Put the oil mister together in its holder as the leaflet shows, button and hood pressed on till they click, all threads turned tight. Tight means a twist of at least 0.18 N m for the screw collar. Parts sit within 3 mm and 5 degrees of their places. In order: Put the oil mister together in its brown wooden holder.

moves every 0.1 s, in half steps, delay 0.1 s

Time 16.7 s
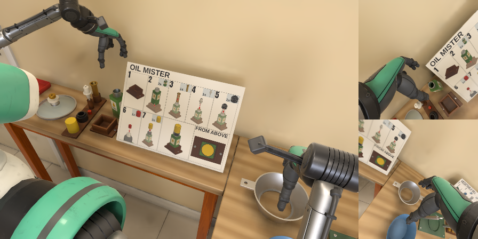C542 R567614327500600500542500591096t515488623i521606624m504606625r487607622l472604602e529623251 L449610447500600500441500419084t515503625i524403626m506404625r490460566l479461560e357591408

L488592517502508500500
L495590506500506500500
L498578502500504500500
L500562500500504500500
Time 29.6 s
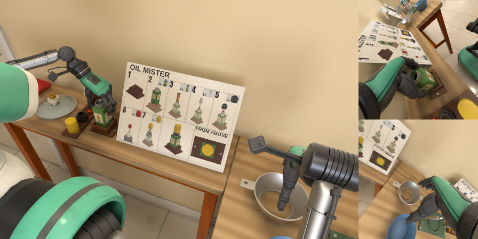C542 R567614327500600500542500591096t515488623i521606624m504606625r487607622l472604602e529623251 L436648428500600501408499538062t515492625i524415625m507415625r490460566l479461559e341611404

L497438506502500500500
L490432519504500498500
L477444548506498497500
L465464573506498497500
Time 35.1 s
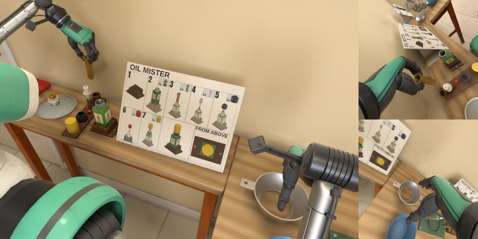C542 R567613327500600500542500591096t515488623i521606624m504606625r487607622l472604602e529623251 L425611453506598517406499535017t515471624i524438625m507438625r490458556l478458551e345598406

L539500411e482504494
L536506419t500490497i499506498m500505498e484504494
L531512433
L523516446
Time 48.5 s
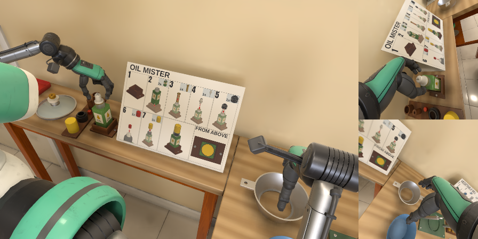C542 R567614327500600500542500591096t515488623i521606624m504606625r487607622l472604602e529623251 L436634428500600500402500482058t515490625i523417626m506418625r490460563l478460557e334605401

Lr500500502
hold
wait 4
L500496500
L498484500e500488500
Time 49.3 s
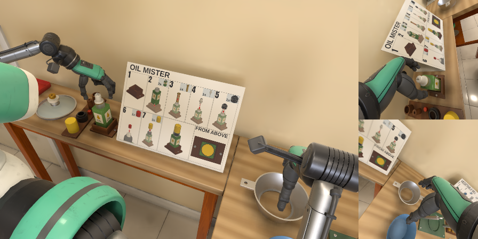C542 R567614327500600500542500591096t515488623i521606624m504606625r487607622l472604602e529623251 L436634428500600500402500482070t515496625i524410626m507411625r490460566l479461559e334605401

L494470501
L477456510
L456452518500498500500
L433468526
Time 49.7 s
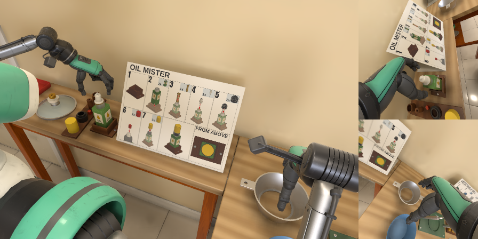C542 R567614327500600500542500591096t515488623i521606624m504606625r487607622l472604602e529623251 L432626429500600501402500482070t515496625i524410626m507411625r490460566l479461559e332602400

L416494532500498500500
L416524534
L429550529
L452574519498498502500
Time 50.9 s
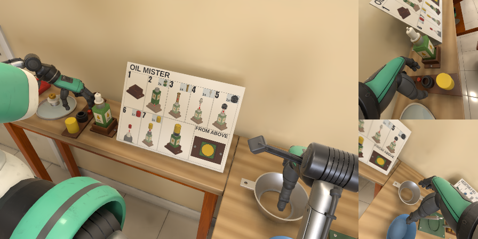C542 R567614327500600500542500591096t515488623i521606624m504606625r487607622l472604602e529623251 L410657438500600500402500479070t515496625i524410626m507411625r490460566l479461559e318608388

hold
hold
hold
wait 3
L500512498t500496500i500503500m500505500
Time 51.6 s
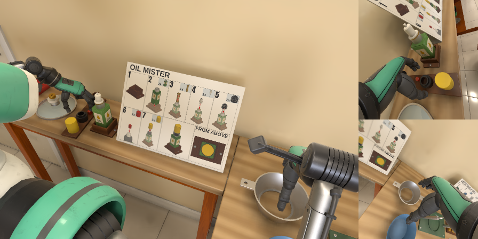C542 R567614327500600500542500591096t515488623i521606624m504606625r487607622l472604602e529623251 L410658438500600500402500478070t515496625i524410626m507411625r490460566l479461559e318608388

L500526498
L500536498t500496500m500505500
L500538500t500496500i500503500m500505500
L500530500m500505500
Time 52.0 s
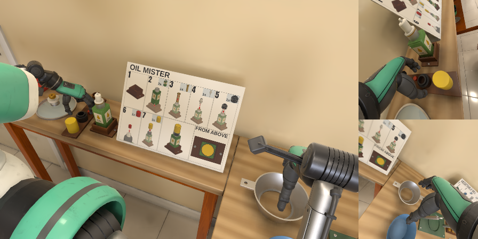C542 R567614327500600500542500591096t515488623i521606624m504606625r487607622l472604602e529623251 L410664438500600500402500478062t515492625i523413626m506416625r490460566l479461559e318610388

L500522500t500497500i500503500m500505500
L500510500t500496500i500503500m500505500
Lt500496500i500504500m500505500
Lt500496500i500504500m500505500
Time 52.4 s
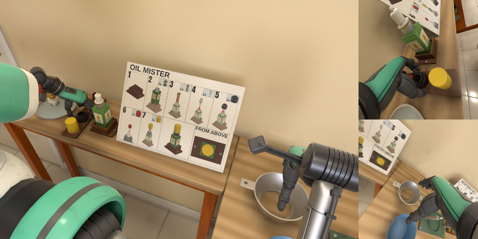C542 R567614327500600500542500591096t515488623i521606624m504606625r487607622l472604602e529623251 L410668438500600500402500478054t515488625i523417626m506422626r490460566l479461559e318610388

L500500500t500496500i500504500m500505500
Lt500496500i500505500m500505500
Lt500496500i500505500m500505500
Lt500501500i500506500m500501500
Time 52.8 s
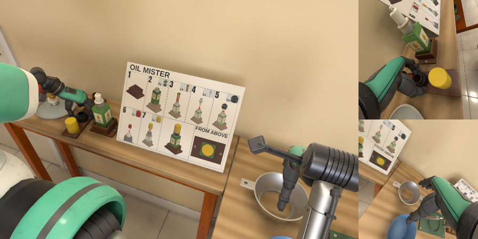C542 R567614327500600500542500591096t515488623i521606624m504606625r487607622l472604602e529623251 L410668438500600500402500478044t515484625i523422626m506428626r490460566l479461559e318610388

Lt500501500i500506500
Li500507499
Li500507500
Lt500498500i500501500m500501500
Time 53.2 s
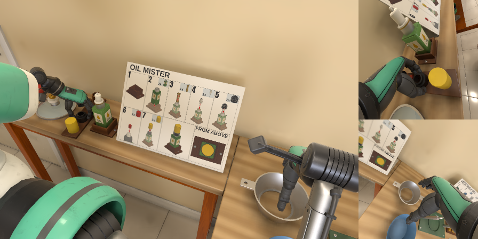C542 R567614327500600500542500591096t515488623i521606624m504606625r487607622l472604602e529623251 L410668438500600500402500478041t515485625i524430626m506428626r490460566l479461559e318610388

Lt501489498i500503499m500505498r500500499l500500499
Lt501482497i499506498m500507498r500500497l500500497
Lt501480496i499509497m500509497
Lt501486498i499508498m500507498r500500497l501499497
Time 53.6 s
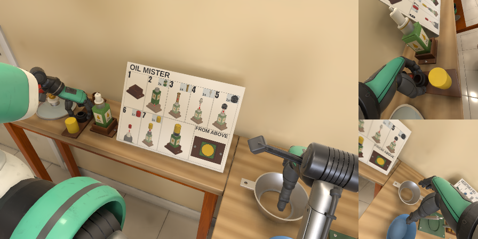C542 R567614327500600500542500591096t515488623i521606624m504606625r487607622l472604602e529623251 L410668438500600500402500478037t515483624i524430625m507430625r490460564l479461557e318610388

Lr500500497l501499498
Ll501499498
L500496500r500500497l500500498
L500484500500496500500
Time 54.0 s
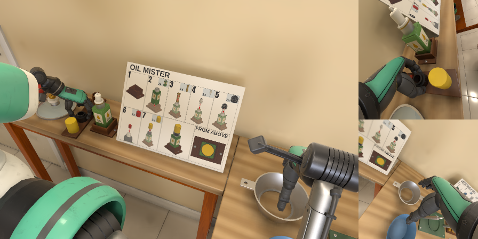C542 R567614327500600500542500591096t515488623i521606624m504606625r487607622l472604602e529623251 L410668438500600500402500478037t515483624i524431625m507430625r490460560l479460555e318610388

L500466500500490500500r500499497l500500498
L500444498500480500500
L502428498500472500500
L502424498500466500500t502485498m499507498r499499499l500499499
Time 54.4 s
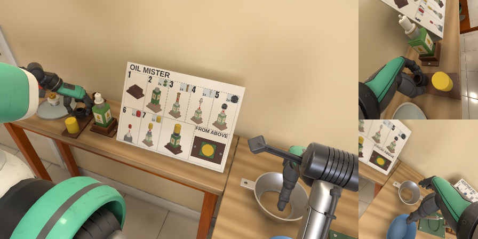C542 R567614327500600500542500591096t515488623i521606624m504606625r487607622l472604602e529623251 L410661438500600500404500470037t515483624i524431625m507430625r490459558l479460552e317609387

L504428498500464500500t502483497i499509498m499508497
L504434498500464500500t502480496i499510498m499509497r500499499l500499499
L506438499500464502500m500509497r500499499l500499499
L506440497500464502500
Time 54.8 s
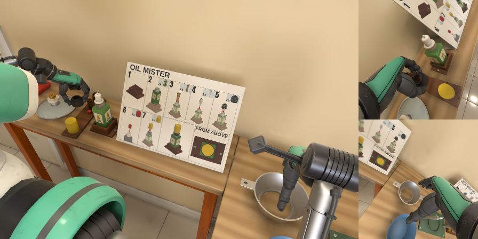C542 R567614327501600500542500591096t515488623i521606624m504606625r487607622l472604602e529623251 L411644438501600500417501444037t515482624i524431625m506430625r490458556l478459551e316605387

L508440497500464500500t502480496
L511444495500464500500e518480518
L515444493500464500500e524478522
L519444494500464500500e533482529
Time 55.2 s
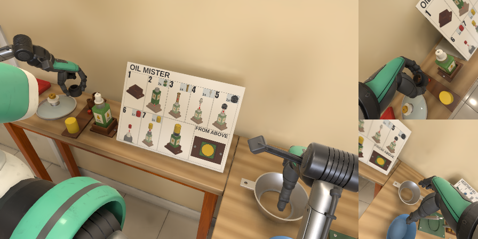C542 R567613327501600500542500591096t515488623i521606624m504606625r487607622l472604602e529623251 L413631437500600501436501423036t515482624i524431625m506430625r490457556l478458551e320602390

L523446490498464500500e539488534
L531452487500464500500e552486539
L544460484500464502500e560476542
L557476477500464502500e574478546
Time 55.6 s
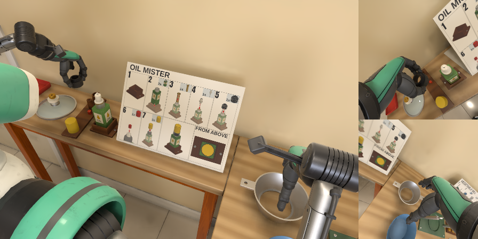C542 R567613327501600500542500591096t515488623i521606624m504606625r487607622l472604602e529623251 L419620435501600501459501409036t515482624i524431625m506430625r490457556l478458551e331598398

L565494472500466500500e580482542
L563510474500472500500
L552518479500478500500
L533524487500488500500
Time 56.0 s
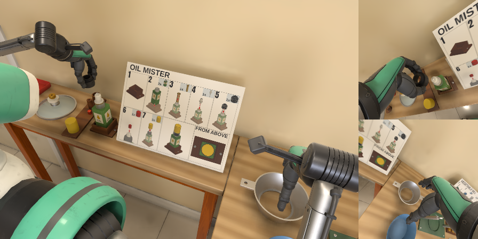C542 R567614327501600500542500591096t515488623i521606624m504606625r487607622l472604602e529623251 L432620429501600500482501402036t515482624i524431625m506430625r490457556l478458551e346595406

L515522493500494500500
L504514496t502483497i498509498m500507498r500499500
Lt502486498i498508498m500506499
hold
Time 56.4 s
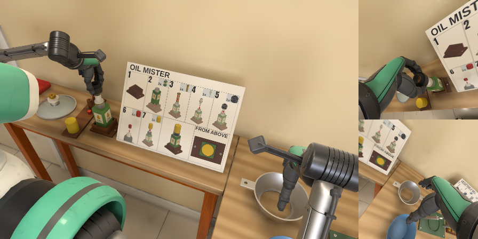C542 R567614327501600500542500591096t515488623i521606624m504606625r487607622l472604602e529623251 L435624428501600500486501401037t515482624i524431625m506430625r490457556l478458551e349596407

Lm500506498
hold
hold
hold
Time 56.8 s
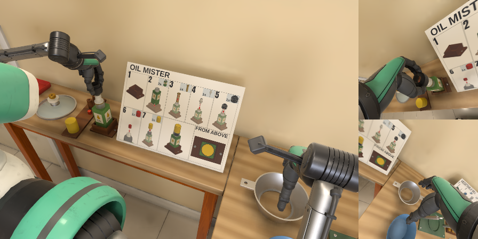C542 R567614327500600500542500591096t515488623i521606624m504606625r487607622l472604602e529623251 L435624428501600500486501401037t516483624i524431625m506430625r490457556l478458551e349596407

L500504504502500502500
L499510506504500502500
L500520504
L500528502
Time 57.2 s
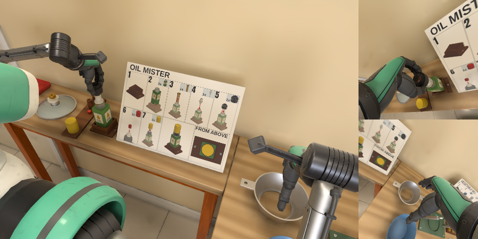C542 R567614327500600500542500591096t515488623i521606624m504606625r487607622l472604602e529623251 L435625429500600502486502401037t516483624i524431625m506430625r490457556l478458551e349597407

L500532500
L498534500
L500536500
L500534500
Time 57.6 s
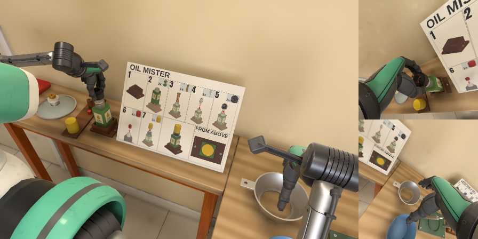C542 R567614327500600500542500591096t515488623i521606624m504606625r487607622l472604602e529623251 L435633429500600502486502401037t516483624i524431625m506430625r490457556l478458551e348601407

L500528498
L500522498
L500512500
Lt500485497i499507498
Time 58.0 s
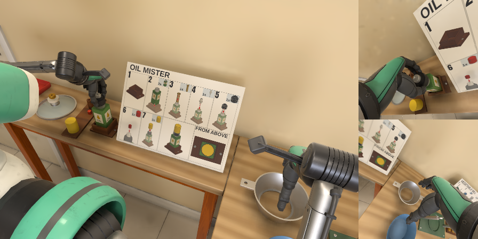C542 R567614327500600500542500591096t515488623i521606624m504606625r487607622l472604602e529623251 L436638429500600502486502401037t516483624i524431625m506430625r490457556l478458551e348603407

Lt500484497i499508498
Lt500485497i499507498
hold
Lt500484497i499508498
L500500500500512500500t500485498i499507499
L500502500500536500500
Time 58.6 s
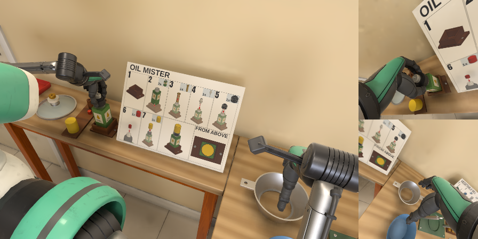C542 R567614327500600500542500591096t515488623i521606624m504606625r487607622l472604602e529623251 L435638429500600502486502401037t515483624i524431625m506430625r490457556l478458551e347603407

L500502500500564500500i499508498
L500504500500586500500t500482497i499509498m500507498
L502502500500600498500t501480496i499510497
L502502500500606498500t501479496m500508498
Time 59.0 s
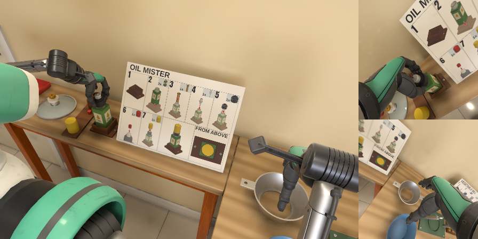C542 R567614327500600500542500591096t515488623i521606624m504606625r487607622l472604602e529623251 L436639428500600502438501422037t515483624i524431625m506431625r490457556l478458551e336605402

L502504500500606498500
L502504500498606498500
L502504500498606498500
L502502498498606498500
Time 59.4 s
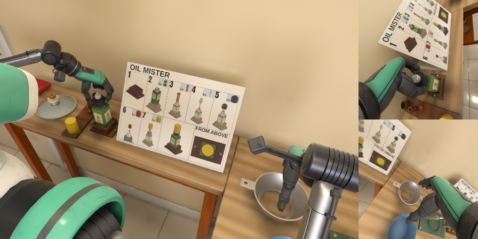C542 R567614327501600500542500591096t515488623i521606624m504606625r487607622l472604602e529623251 L436639428501600501401501489037t515483624i524431625m506431625r490457556l478458551e336608402

L502504498498606498500
L502504496498606498500
L501504494498606498500
L500504496498608500500
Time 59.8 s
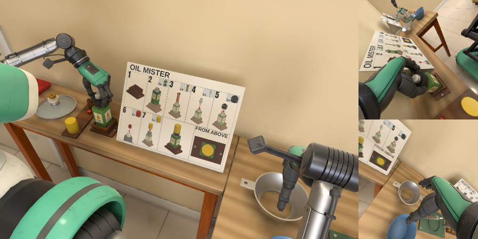C542 R567613327501600500542500591096t515488623i521606624m504606625r487607622l472604602e529623251 L436639428502600500422502562037t515483624i524431625m506431625r490457556l478458551e351611407

L500502496500608500500
L500504496500606500500
L501504494500608502500
L503502494500608502500
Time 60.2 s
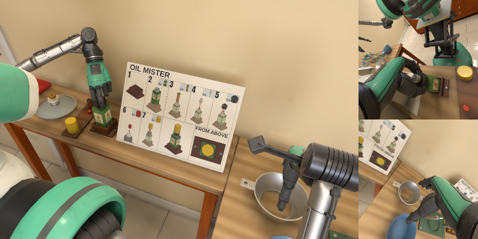C542 R567614327501600500542500591096t515488623i521606624m504606625r487607622l472604602e529623251 L436639427502600499490502599036t515483624i524431625m506431625r490457556l478458551e371607410

L498502500500582502500
L494502501500540502500
hold
hold
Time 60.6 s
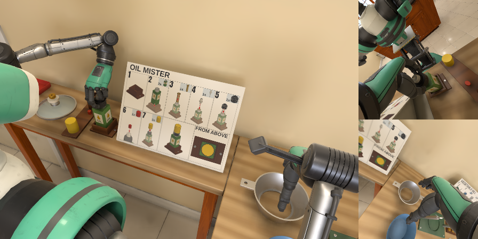C542 R567614327500600500542500591096t515488623i521606624m504606625r487607622l472604602e529623251 L436639427501600498537501593036t515483624i524431625m506431625r490457556l478458551e378592409

hold
L500502500t501484498i499507499m500506498e504490498
Lt500495499i500503499m500502499e504490498
L500500502500498500500t500501500i500499500m500499500
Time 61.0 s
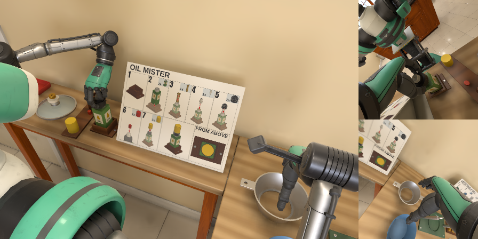C542 R567613327501600500542500591096t515488623i521606624m504606625r487607622l472604602e529623251 L435639427500600498537502593037t515483624i524431625m506430625r490457556l478458551e378591409

L500500502500492500500t500501500i500499500m500499500
L500500502500472500500t500502500i500498500m500498500
L500500500500450500500t500502500i500498500m500498500e466500503
L500500500500422502500t500505500i500493500m500493500r500501501l500501501
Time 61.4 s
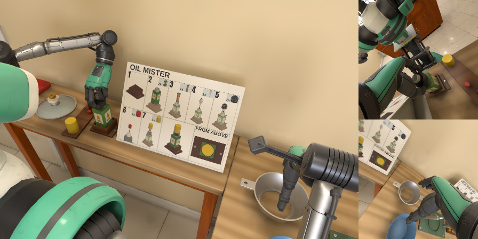C542 R567614327500600500542500591096t515488623i521606624m504606625r487607622l472604602e529623251 L436639427501600498528501596041t515485624i524429625m506428625r490457556l478458551e376591409

L500498500500402502500i499491500m500491500r500500503e420496498
L500498500500392500500t500502500r500502506l501502505
L500498502502390500500t500499500r500501503l501501504e395490482
L500496502502390500500r500503504
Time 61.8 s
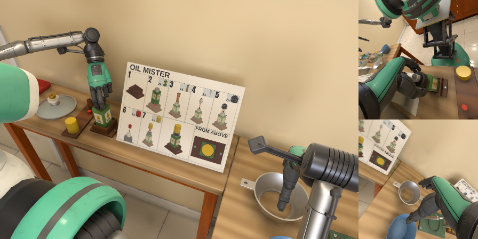C542 R567614327500600500542500591096t515488623i521606624m504606625r487607622l472604602e529623251 L436639427500600499452500588054t515489624i523420625m506419625r490458560l478460554e355590407

L500496500500390498500r500501505l500501504
L500500500500390498500l500501504e415484461
L500498502502394500500r500500502
L500498502502402500500r500500501e451460463
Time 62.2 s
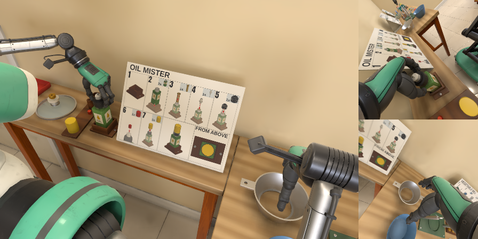C542 R567614327500600500542500591096t515488623i521606624m504606625r487607622l472604602e529623251 L436639428499600500406500534053t515488624i523419625m506419625r490460565l478461558e341588402

L502496502502410498500
L500496500502416498500
L498500500502416500500
L500498500502416502500e510482499
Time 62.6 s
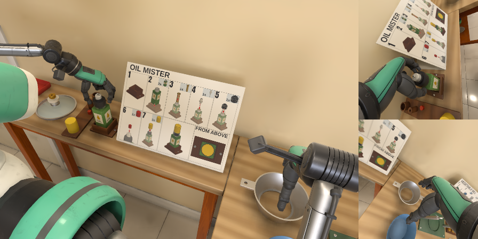C542 R567614327500600500542500591096t515488623i521606624m504606625r487607622l472604602e529623251 L436639428500600500409500459053t515488624i523419625m506419625r490460566l478461559e334577395

L500498502502410502500e524506517
L500500502502400502500e544504526
L500498502502394500500
L500498502502394500500e589460519
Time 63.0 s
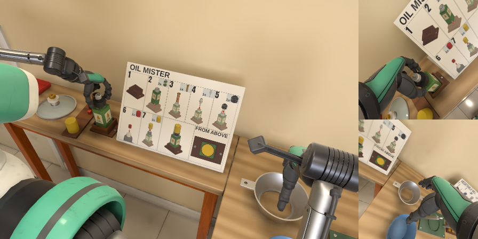C542 R567613327501600500542500591096t515488623i521606624m504606625r487607622l472604602e529623251 L436639428500600499457498410053t515488624i523419625m506419625r490460566l478461559e343577399

L500496500502424502500
L500496500504468502500
L498500500502492502500
L498500500
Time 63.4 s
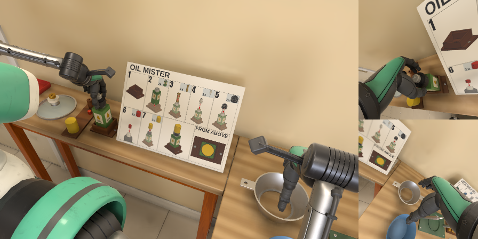C542 R567614327500600500542500591096t515488623i521606624m504606625r487607622l472604602e529623251 L436639428500600500500500400053t515488624i523419625m506419625r490460566l478461559e352572401

hold
hold
hold
L500500500500502500500t500496500i500504500m500504500
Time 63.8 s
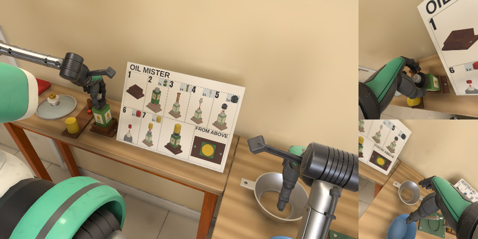C542 R567614327500600500542500591096t515488623i521606624m504606625r487607622l472604602e529623251 L436639428500600500500500400053t515488624i523419625m506419625r490460566l478461559e352572401

Lt500495500i500505500m500505500
L498500500500502500500t500495500i500505500m500505500
Lt500501500i500504500m500505500
Li500504500m500505500
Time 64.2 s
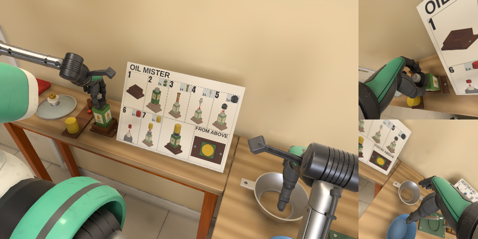C542 R567614327500600500542500591096t515488623i521606624m504606625r487607622l472604602e529623251 L436639428500600500499500400044t515484624i523424625m506424625r490460566l478461559e352572401

Li500504500m500505500
Li500504500m500505500
Li500504500m500505500
Li500504500m500505500
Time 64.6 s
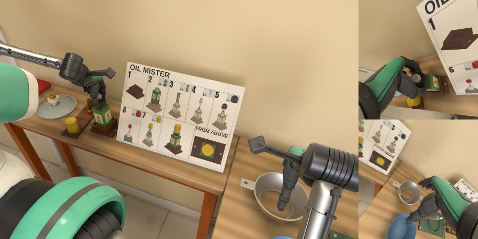C542 R567614327500600500542500591096t515488623i521606624m504606625r487607622l472604602e529623251 L436639428500600500499500400041t515486624i523429625m506430625r490460566l478461559e352572401

Li500504500m500500499
L500498500500502500500i500504500m500499500
Lt500494500i500501500m500503499
Lt501486499i500504499m500507499r500500498l501499498
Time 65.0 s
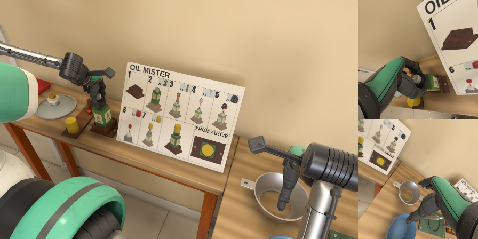C542 R567614327500600500542500591096t515488623i521606624m504606625r487607622l472604602e529623251 L436639428499600500498500400041t515488624i524432625m506431625r490460566l478461559e352573401

Lm500507498r500500497
Lt501485498i499506498m500507498r500500497l501499497
Lt501485498i499507498m499508497r500500497
L500500500500512500500t501484497r500500497l500500498
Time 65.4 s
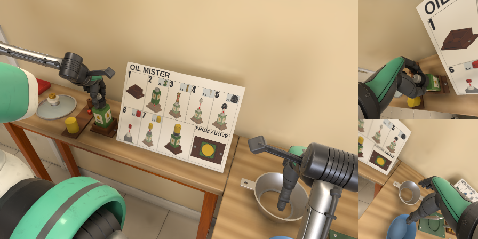C542 R567614327500600500542500591096t515488623i521606624m504606625r487607622l472604602e529623251 L436639428500600500498500400037t515485625i524432625m507432626r490460563l479460556e352573401

L502502500500530500500r500500497l500500498
L502504500498552500500i499508498r500500497l500500498
L502504500498572500500t500484497m500508497l500499498
L502504498498584500500t500481497i499509498m500509497r500499497l500499498
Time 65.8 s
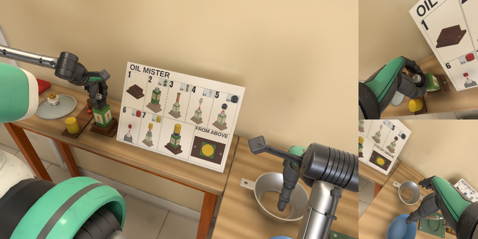C542 R567614327500600500542500591096t515488623i521606624m504606625r487607622l472604602e529623251 L436639428499600499470499405037t515485624i524432625m506433625r490460559l479460554e343577400

L502504496498590498500t501479497m500510497l500499498
L502504496498590498500l500499498
L502504496500588498500r499499499
L502504496498588498500t501480496i499510497
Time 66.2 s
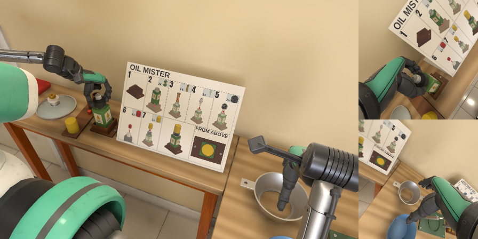C542 R567614327500600500542500591096t515488623i521606624m504606625r487607622l472604602e529623251 L437639428499600500418499443037t515484624i524432625m506433625r490459557l478458551e334585398

L500504496498588500500
L500504496498590498500r500498499
L500504496498590498500
L501504494498590500500
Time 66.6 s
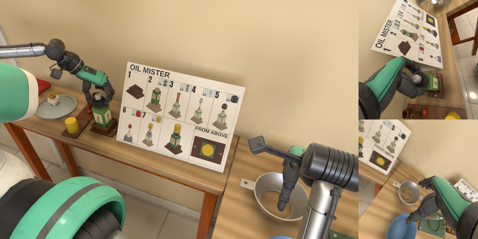C542 R567614327500600500542500591096t515488623i521606624m504606625r487607622l472604602e529623251 L437639427499600501400499498036t515485624i524433625m506433625r490458556l478458551e335590400

L501504494498590500500
L499504494496588500500
L499504494496588500500
L499504494498590500500
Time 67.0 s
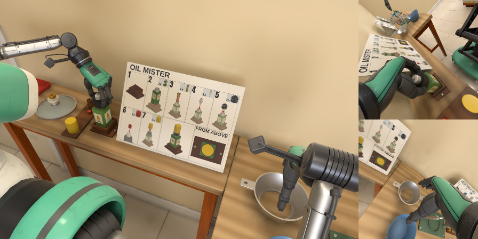C542 R567614327501600500542500591096t515488623i521606624m504606625r487607622l472604602e529623251 L437640427500600500425500566036t515485624i524433625m506433625r490457556l478458551e350596407

L497504494500590500500
L496504496498590502500
L496506496498590502500
L496504496500590502500
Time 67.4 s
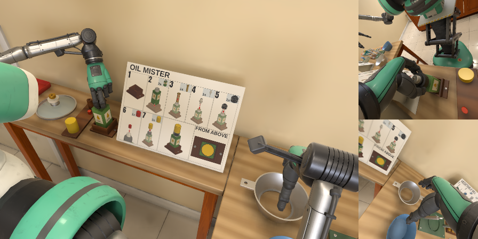C542 R567614327501600500542500591096t515488623i521606624m504606625r487607622l472604602e529623251 L436640426501600500482500598036t515485624i524433625m506434625r490457556l478458551e367597410

L496504496500590502500
L498504498498570502500
L498504498498534502500
hold
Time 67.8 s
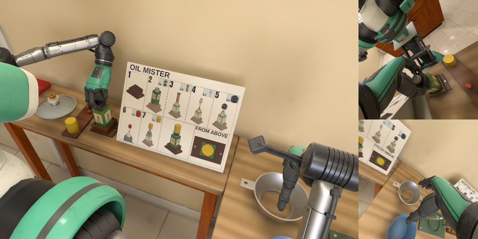C542 R567614327501600500542500591096t515488623i521606624m504606625r487607622l472604602e529623251 L436640426501600500536500593036t515485624i524433625m506434625r490457556l478458551e377594409

hold
hold
L500502500500500502500t500489499i499504499m500504499e506486499
L500502502t501500500i500501500m500501500
